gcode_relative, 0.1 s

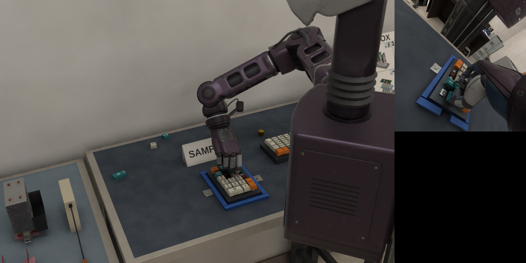R 336 -299 32, -2 3 -100, -68 73 4, 10, tips 15 22 91, 15 53 92, 6 37 56, -9 35 50, -18 34 46. Base. Camera 0 634 758, 36 -78 -52, -92 -39 -4

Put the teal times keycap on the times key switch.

G91 G1 X3.1 Y-3.0 Z3.0 A-1.4 B-1.1 C0.0 S11.0
M100 (middle) 0.0 0.0 2.3
M100 (ring) 0.2 -0.2 1.6
M100 (little) -0.3 -0.5 1.6
